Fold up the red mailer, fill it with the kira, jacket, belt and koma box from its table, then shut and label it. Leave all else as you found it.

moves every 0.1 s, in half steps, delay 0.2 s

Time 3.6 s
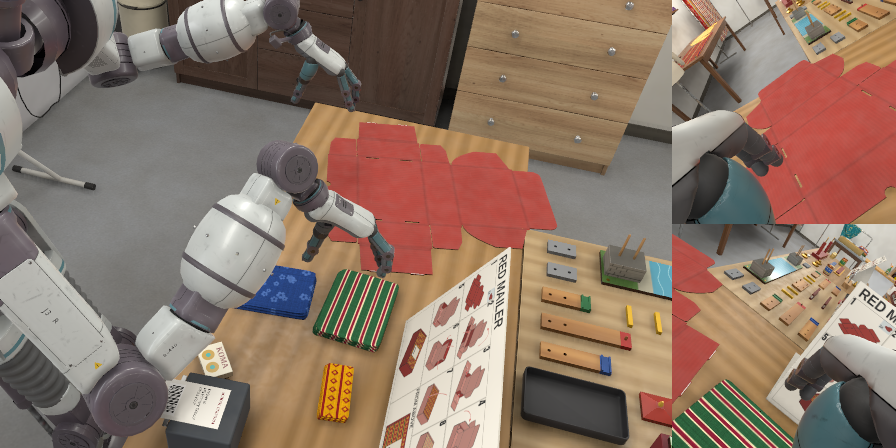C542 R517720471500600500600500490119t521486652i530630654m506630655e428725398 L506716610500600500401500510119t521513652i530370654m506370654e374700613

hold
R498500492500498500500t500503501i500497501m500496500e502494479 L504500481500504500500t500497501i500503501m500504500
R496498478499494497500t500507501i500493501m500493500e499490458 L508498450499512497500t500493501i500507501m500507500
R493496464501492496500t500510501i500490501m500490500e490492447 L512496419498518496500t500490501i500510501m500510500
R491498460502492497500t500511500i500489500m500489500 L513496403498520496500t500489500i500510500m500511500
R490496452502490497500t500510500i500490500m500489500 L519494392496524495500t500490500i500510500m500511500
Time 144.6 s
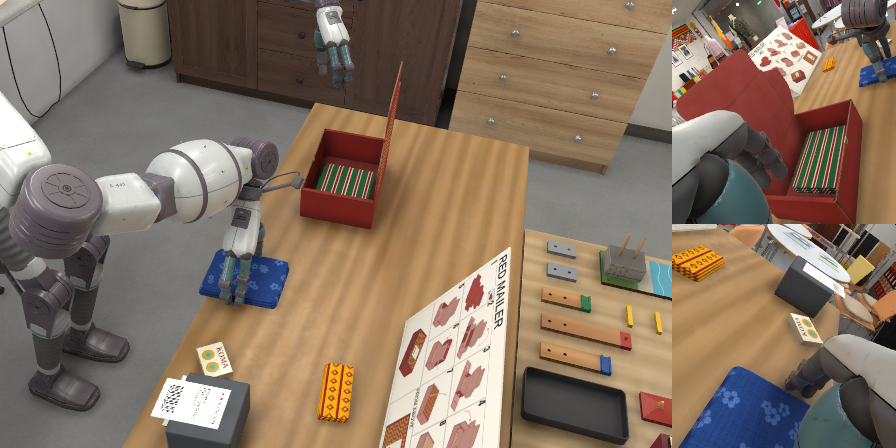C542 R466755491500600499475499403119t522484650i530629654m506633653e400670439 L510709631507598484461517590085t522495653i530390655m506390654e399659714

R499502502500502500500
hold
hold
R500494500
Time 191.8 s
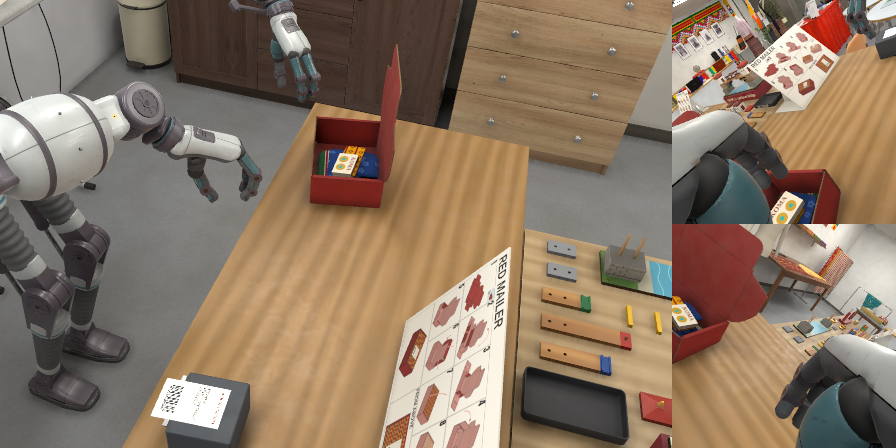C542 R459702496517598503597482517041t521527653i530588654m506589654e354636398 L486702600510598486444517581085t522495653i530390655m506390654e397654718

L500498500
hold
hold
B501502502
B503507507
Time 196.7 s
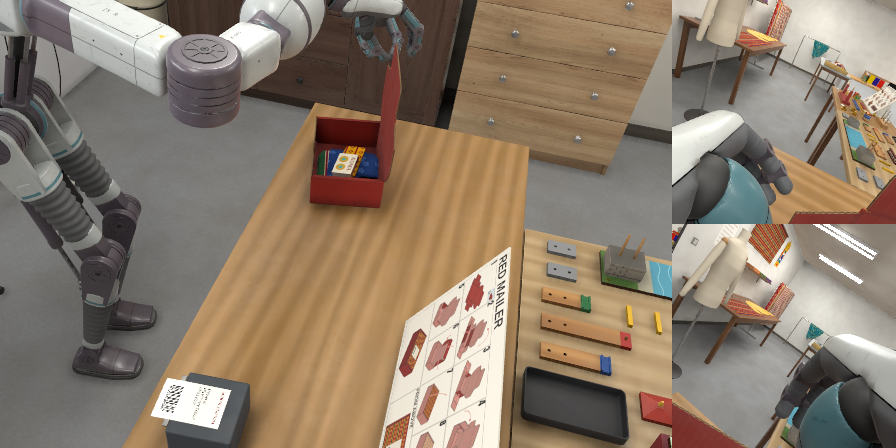C542 R544667585542591498591458497041t521527653i530588654m506589654e453632478 L542699648519557420403500477040t521472653i530412654m506412654e404691733

hold
L501500498
hold
hold
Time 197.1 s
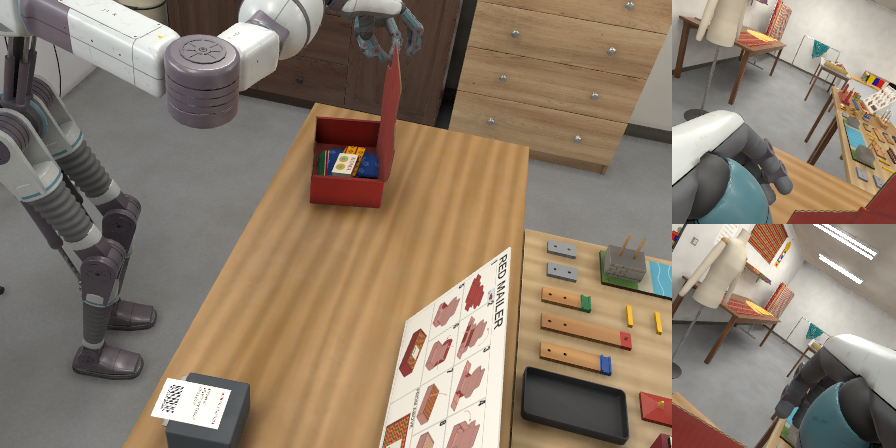C542 R543666584542591498591458497041t521527653i530588654m506589654e453632478 L542699648519558420403500477040t521472653i530412654m506412654e404691733

R500518500t500503500i500497500m500497500e498502499 L502510487t500498500i500502500m500503500
R501536503t500505500i500495500m500495500e498510499 L506520473t500496500i500504500m500505500
R502556501e497524501 L511532456
R502566501t500504500i500495500m500495500e496534502 L513536449t500497500i500504500m500505500
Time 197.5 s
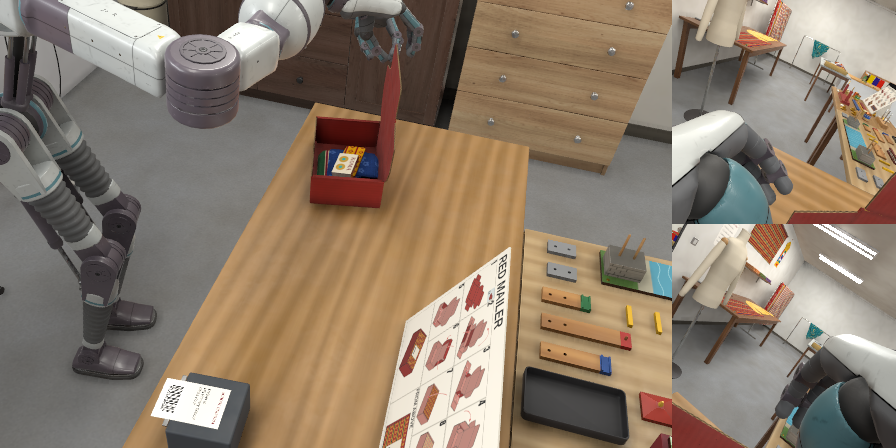C542 R543667584542591498591458497040t521528653i530588654m506588654e453632478 L542700647519558420403500477040t521472653i530412654m506412654e404691732

R501560498t500503500i500495500m500495500e496532499 L511532452t500497500i500504500m500505500
R500544500t500503500i500495500m500495500e497524501 L508524464t500497500i500504500
R497524501t500503500i500495500m500495500e498512499 L502514482t500497500i500504500m500505500
R499506502t500503500i500495500m500495500 Lt500497500i500504500m500505500
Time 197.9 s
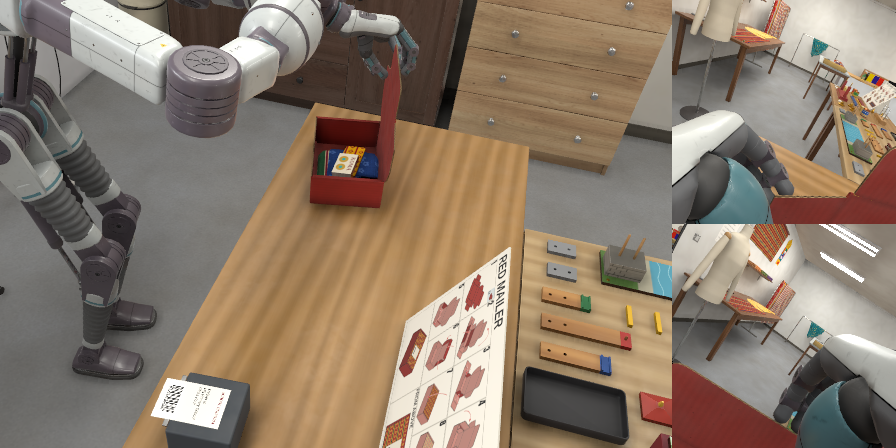C542 R544679584542591498591458497028t521533653i530581655m506582654e453637478 L545706638519558420403500477030t522468653i530417654m506419654e407697726

Rt500503500i500495500m500495500 L500500500t500497500i500504500m500505500
Rt500504500i500495500m500495500 Lt500496500i500504500m500505500
Rt500504500i500495500m500495500 Li500504500m500505500
Rt500504500i500495500m500495500 L500500500t499496500i500504500m500505500
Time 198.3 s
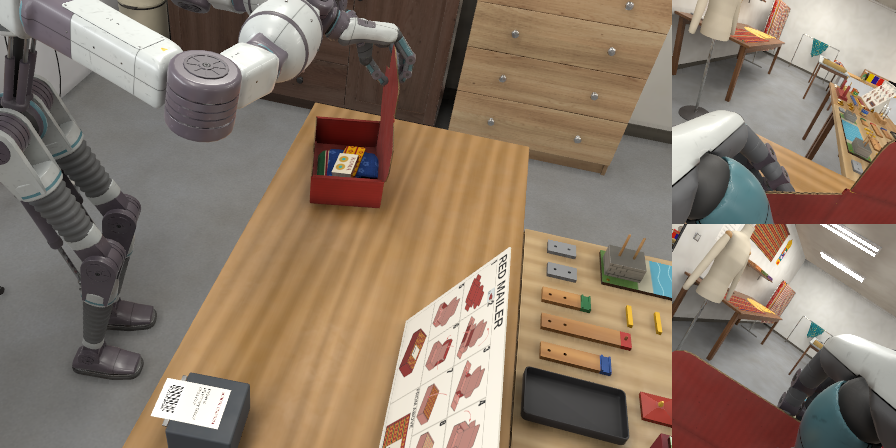C542 R543682584542591498591458497019t522536653i530575655m506576654e452639478 L545708636519558420403500477021t522464653i530422654m506425654e408698724

R502500501t500504500i500494500m500495500 Lt499496500i500504500m500505500
Rt500504500i500494500m500495500 Lt500496500i500504500m500501500
Rt500504500i500495500m500495500 Lt500496500i500505500m500499500
Rt500504500m500496500 Lt500496500i500505500
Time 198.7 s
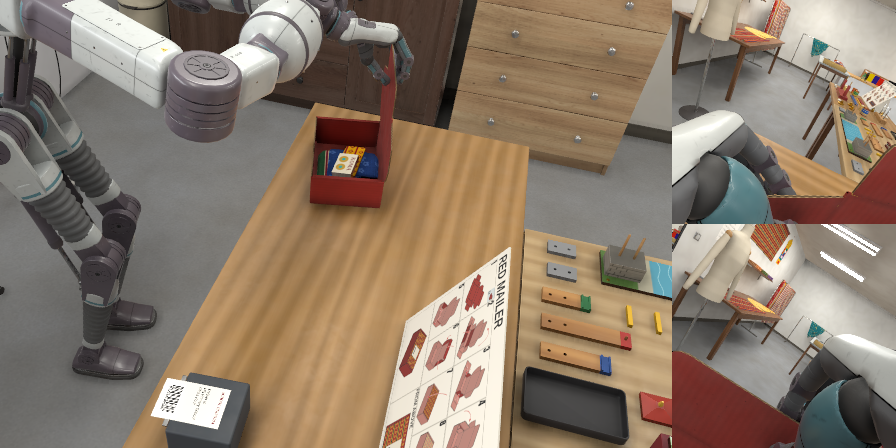C542 R543682584542591498591458497008t522541653i529569655m506570655e452639479 L545708636519558420403500477011t521460653i530427654m506430655e408698724

Rt500501500i500498499m500499500 Lt500496500i500505500
Rt500507498i500494498m500499499 Lt500496500i500505500
Rt501513495i500490496m500497497 Lt500496500
Rt501517494i500488495m501495497 Lt500499500i500501500m500501500
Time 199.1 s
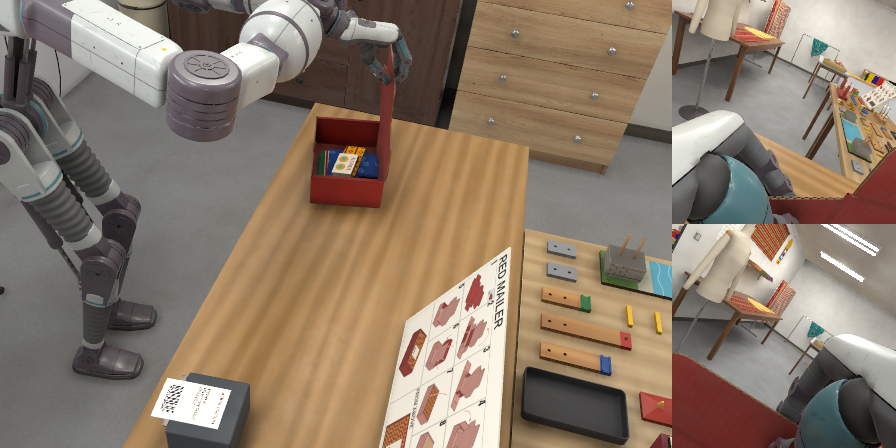C542 R543682585542591498591458497002t522543654i530566655m506566655e453639479 L545708636519558420403500477004t521455653i530432655m506429655e408698724

Lt501493498i500505498m500503499
Rt501517495i499489496m500495498 Lt501487495i500509496m500506498
Rm500495498 Lt502484494i500511495m500506497
hold
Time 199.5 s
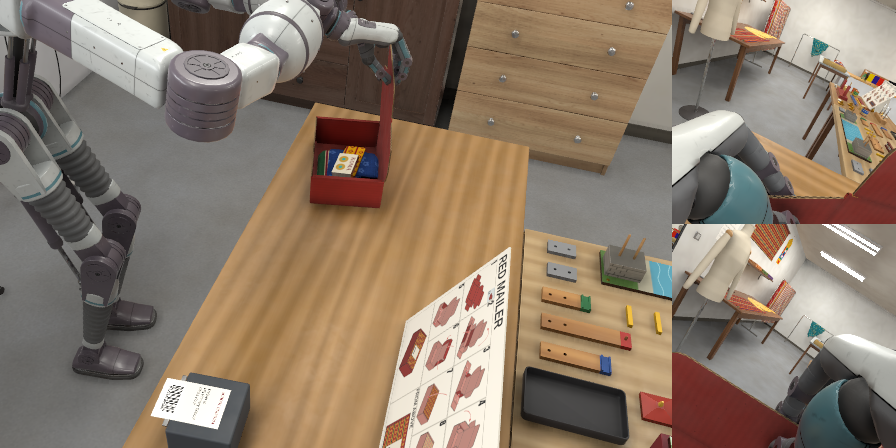C542 R543682585542591498591458497000t522545653i530564654m506565654e453639479 L545708636519558420403500477002t522454653i530434655m506429655e408698724

Lt501484495i499512496m501506498
hold
hold
hold
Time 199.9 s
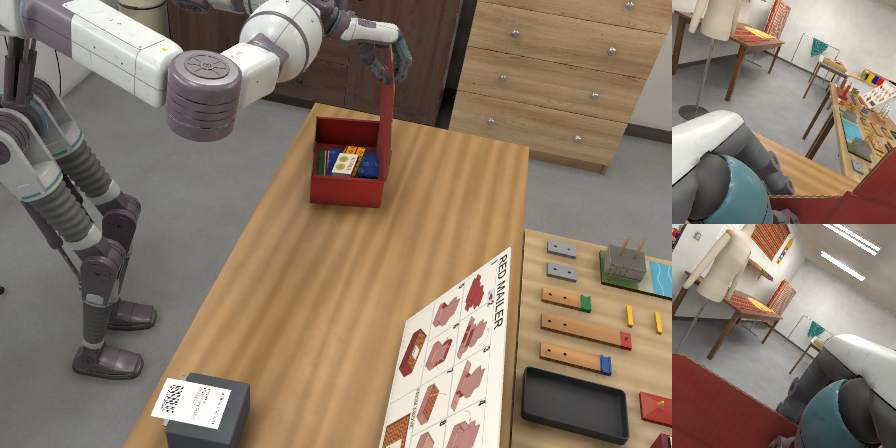C542 R543682585542591498591458497000t522545653i530564655m506565654e453639479 L545708636519558420403500477000t522452653i531435654m506431654e408698724

R493502500500500490500
R483504500500500478500
R473508501500498468500
R468512500499498463500
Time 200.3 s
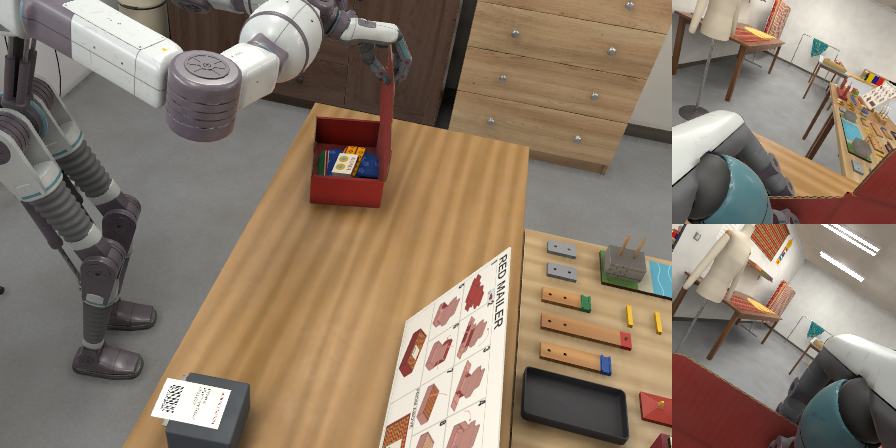C542 R543682585544590498590456497000t522545653i530564655m506565654e452639478 L545708636519558420403500477000t522452653i530436655m506431655e408698724

R464518502498500460500e482544490
R463524501498500460500e483546496
R464532502498500460500e484550499 Lt503483494
R467540502498500460500e483558503
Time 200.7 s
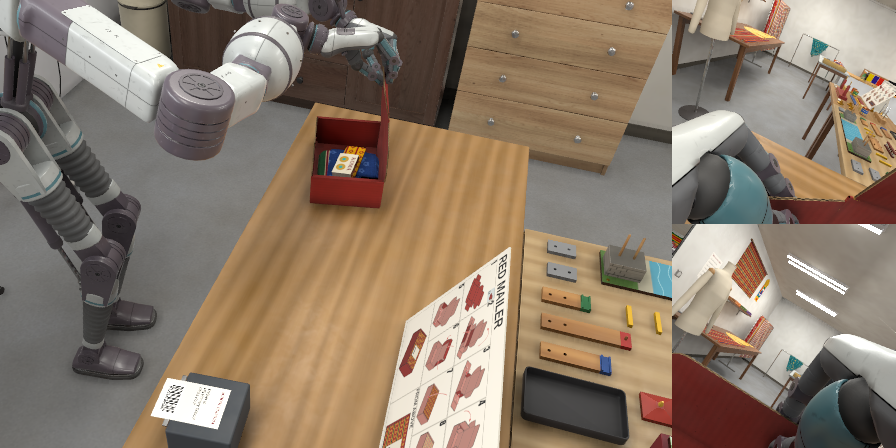C542 R538683585564577498577436498000t522545653i530564655m506565654e449647476 L545708636519558420403500477000t521453653i530436655m506431655e408698724

R473548501498500460500e484560509
R477556501500500461500t502514495i499486494e485562514
R484564499500500461500e489562519
R490568500499500463500i499487494e490560525
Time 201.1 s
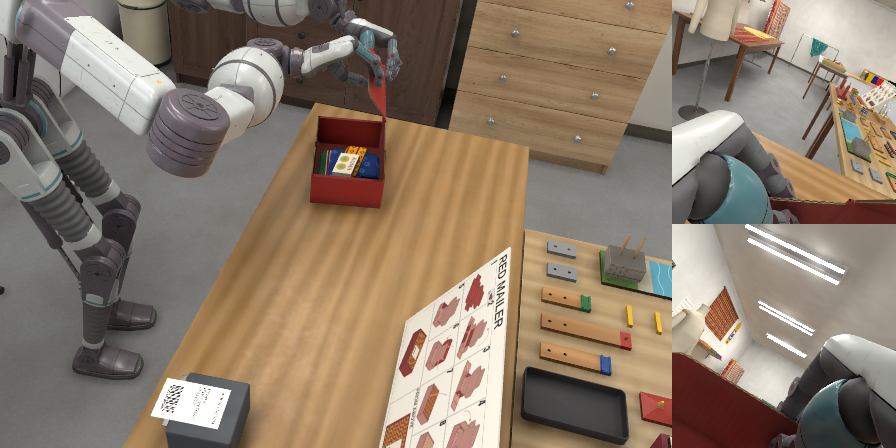C542 R532687585582557498557418498000t522548652i530566655m506566654e446657476 L545708636519558420403500477000t521453653i530437655m506431655e408698724

R500564500498500467500e494552527
R506552499498500474500e496540527
R504540501497500486500t502516494i500488496
R503526499499500497500
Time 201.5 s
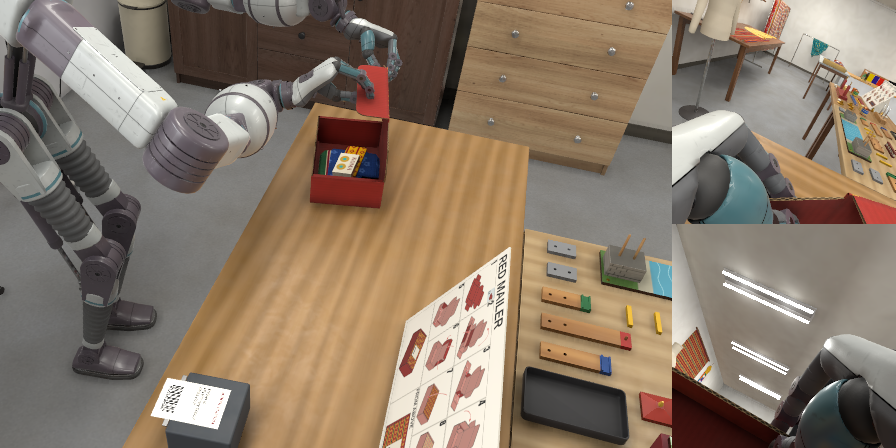C542 R530696585594533498533406499000t522546653i529565654m506566654e444668480 L545708636519558421403500477000t522453653i530436655m506431655e408698724

hold
hold
R506512499500500507500t501512496i500489496m500493497
R504508501500500510500t500504499i500496499m500498499
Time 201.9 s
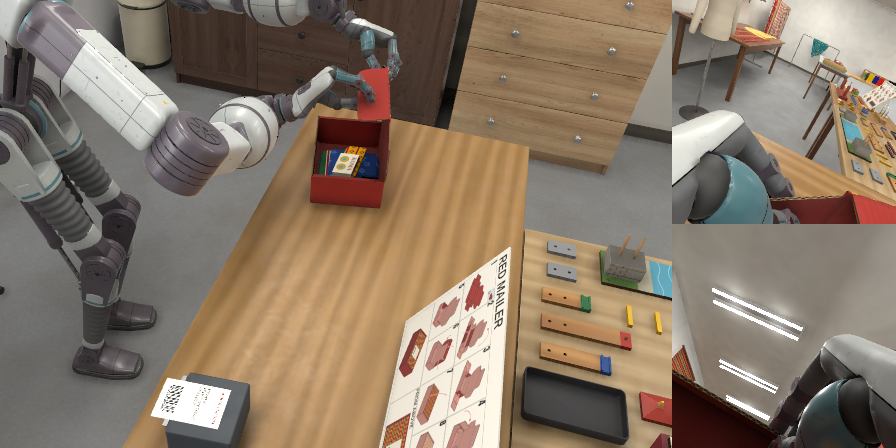C542 R530699585597525497525403499001t522546653i529567656m506568655e444671483 L545708636519558421403500477000t522453653i530436655m506432655e408698723

R503498499500500514500t500499500i500501500m500501500
R501486498501500520500
R503460499500500532500m500501500e503458475
R500438500502500540500t500499500i500501500m500501500e508440471
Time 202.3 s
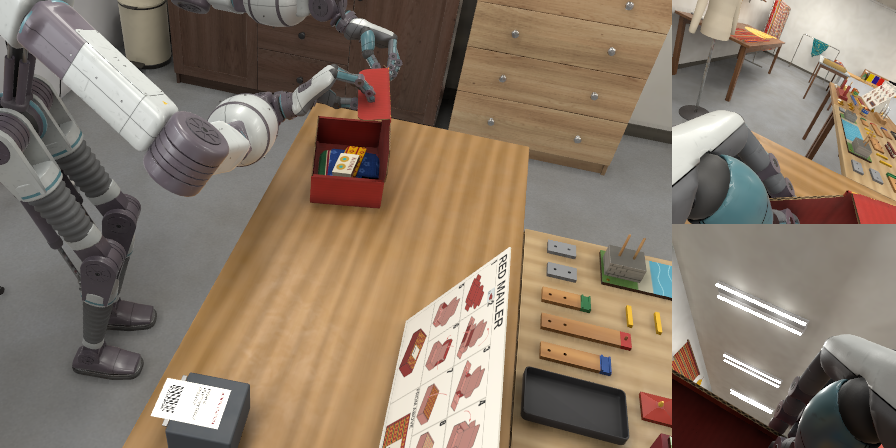C542 R530699585595530497530405500004t522544653i530569656m506569655e443670482 L545708636519558420403500477000t522453653i530436655m506432655e408698723

R484428501502500536500t500497500i500503500m500503500e506440470
R467440499502500528500t500493500i500511500m500507500e499456473
R459448489506498523500t500490500i500515499m500510499e491464467
R465456473512496525500t500488501i500514499m500511500
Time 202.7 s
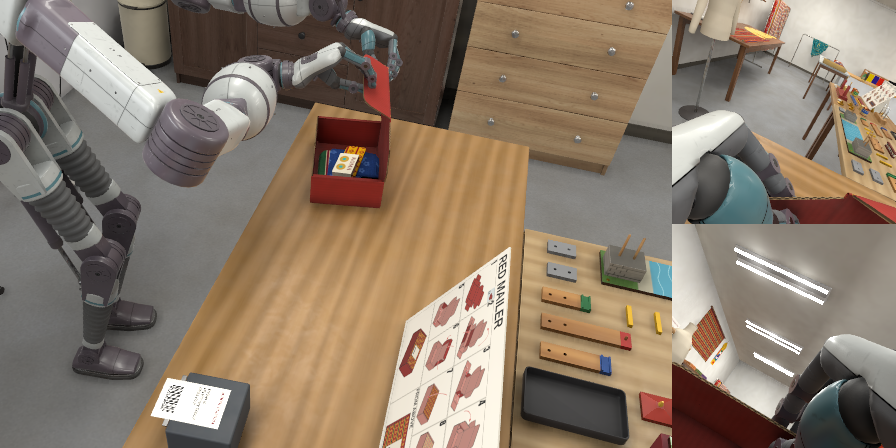C542 R527688585586551498551414498008t522543653i530571656m506571655e444661476 L545708636519557420403500477000t522453653i530436655m506432655e408698724

R486480449522494527500t500488501i500509499m500511500
R510498425533492530500t500492500e434468416
R522512411539492532500t500497500e420466409
R524512408542490531500t500501500e415464412
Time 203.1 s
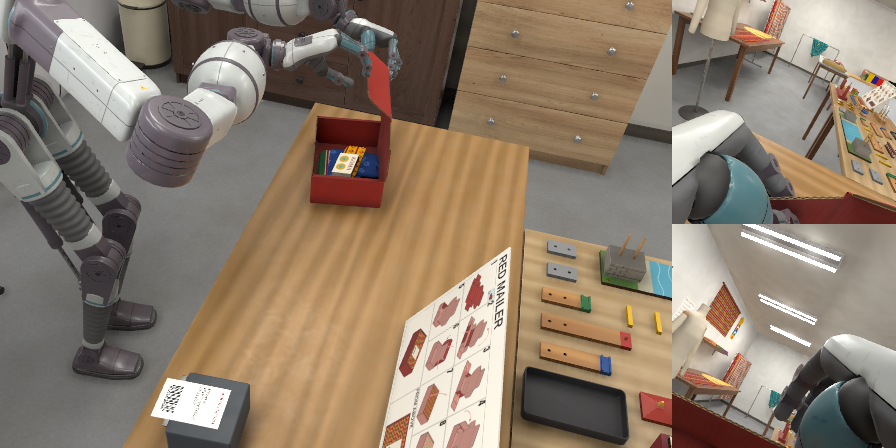C542 R522681579575566507566425491035t522529654i530586655m506585655e440654467 L545708636519557420403500477000t522453653i530436655m506432655e408698724

R522516411542490531500e414466420
R526520413542490531500e419468430
R529522418543492529500e429470444
R533530421545492531500
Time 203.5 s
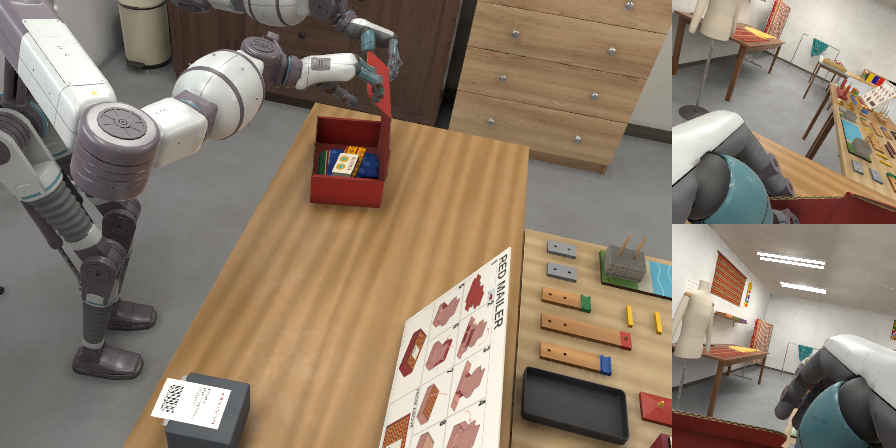C542 R526685562558575532581446477037t522529653i530587655m506587655e424647450 L545708636519558420403500477000t522453653i530436655m506432655e408698724

R535538424545490531500
R539542429543490529500
R540548435541492528500
R541548441540492527500
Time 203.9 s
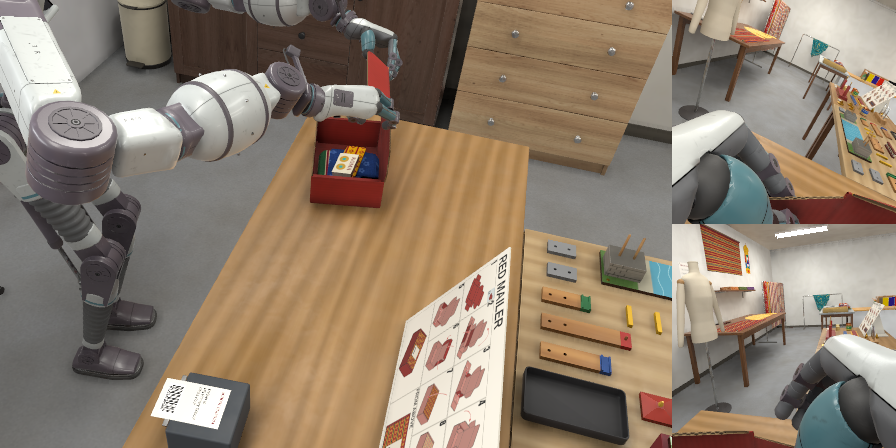C542 R532690548539571558592473470037t522529654i530587655m506587655e411642440 L545708636519558420403500477000t522453653i530436655m506432655e408698724

R534540453533494523500
R525526466523496516500
R513516485512498508500
R503506495e506490502
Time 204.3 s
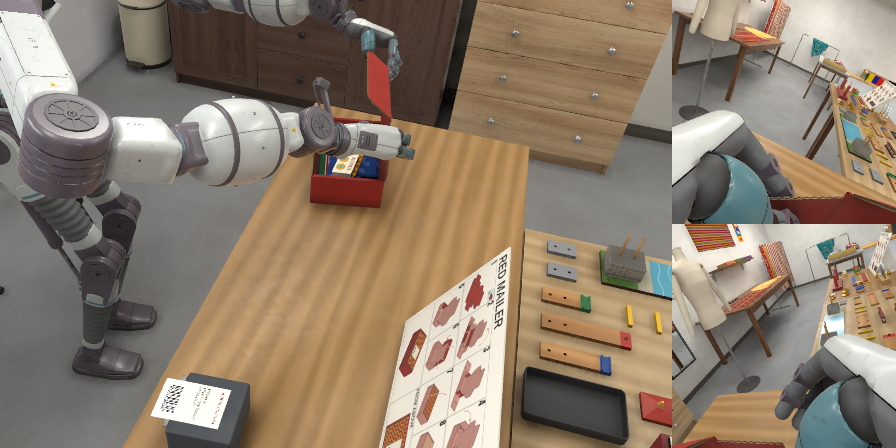C542 R539698538525559577596497471037t522529654i530587655m506587655e410638439 L545708636519558421403500477000t522453653i530436655m506432655e408698724

Re502496501
hold
hold
hold
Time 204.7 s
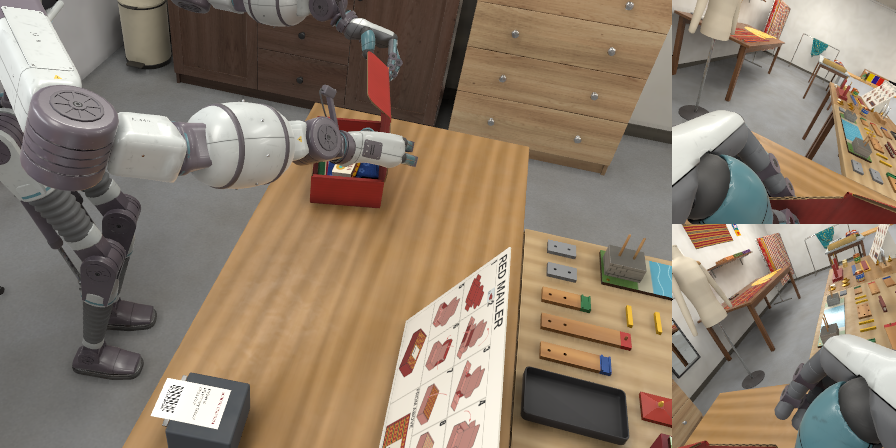C542 R539699536523557579596500472037t522529654i530587655m506587655e412635439 L545708636519558420403500477000t522453653i530436655m506432655e408698724

hold
R504510512500502500500t500505500i500496500m500496500 L501500498
R507520525t500506500i500495500m500494500 L503500499
R511534541500502500500t500506500i500495500 L504500498500502500500
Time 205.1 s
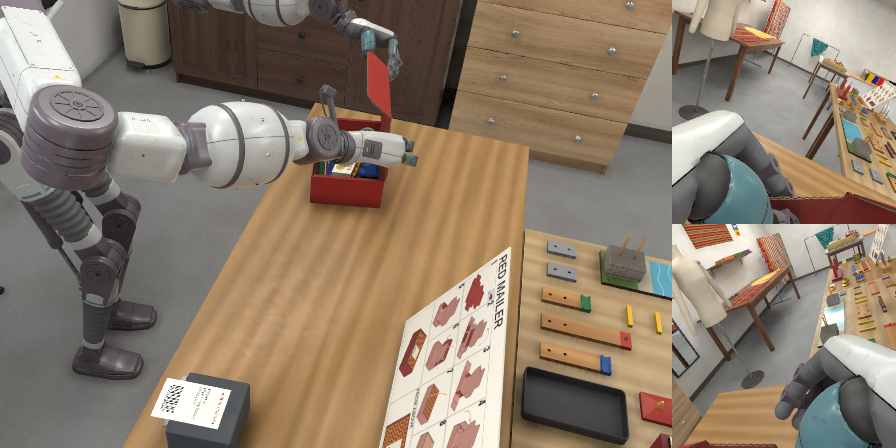C542 R540699536523558578596500472037t522529654i530587655m506587655e412635439 L545708636519558420403500477000t522453653i530436655m506432655e408698724

R515534549t500505500i500495500m500494500 L506500499
R514534546500502500500t500505500i500495500m500494500 Lt504483494i499511495m500504498
R512524535t500505500i500495500m500494500 L503500499
R506514516t499505500i500494500m500494500
